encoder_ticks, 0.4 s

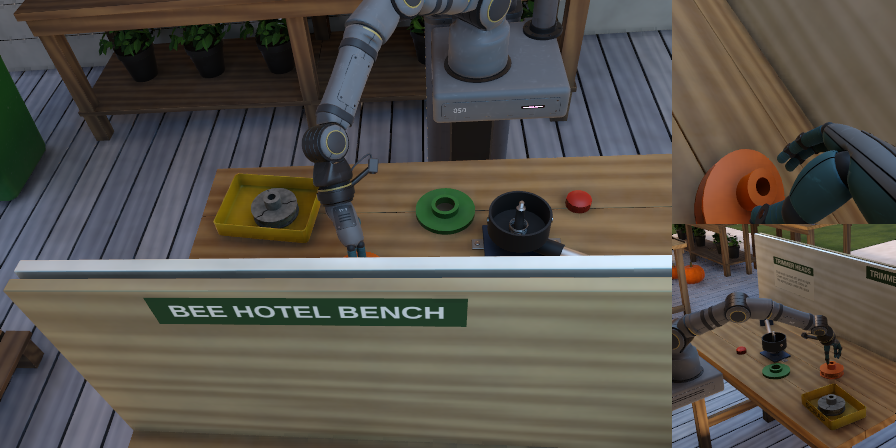R joints 49 59 29 64 8 37 -59, 595 -245 69, 0 0 -100, 96 26 0, 49, tips 13 9 105, 17 70 106, 4 70 105. Torso joints 558. Base. Camera 1263 -109 918, -65 -16 -74, -9 99 -13
2605,2718,2373,2775,2135,2474,1379,49,13,9,105,17,70,106,4,70,105,558,0,0,2048

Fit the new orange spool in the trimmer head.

2606,2747,2374,2781,2135,2444,1362,49,13,9,105,17,70,106,4,70,105,558,0,0,2048
